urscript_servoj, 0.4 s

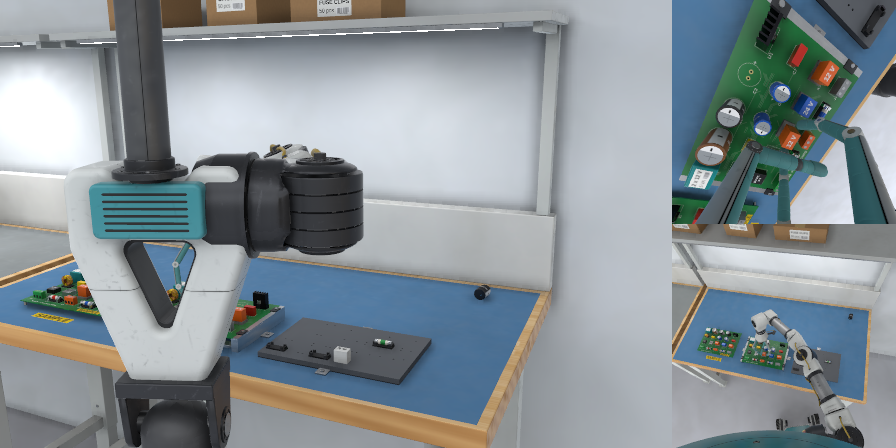R joints 89 -11 -112 24 -59 89 53, 608 146 67, -25 9 -96, -90 35 26, 61, tips 0 53 154, 25 14 200, -25 14 200. Torso joints 383. Base. Camera -784 -297 599, 97 9 -25, 9 -100 -2
servoj([1.5569, -0.1867, -1.9601, 0.4192, -1.0266, 1.5481, 0.9300])
rq_move(166)
set_thumb([0.000, 0.053, 0.154])
set_index([0.025, 0.014, 0.200])
set_middle([-0.025, 0.014, 0.200])
set_torso([0.383])
set_base([0.000, 0.000, 0.0000])

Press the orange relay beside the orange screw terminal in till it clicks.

servoj([1.6111, -0.1464, -1.9533, 0.5431, -1.0489, 1.5157, 0.9953])
set_thumb([0.000, 0.053, 0.155])
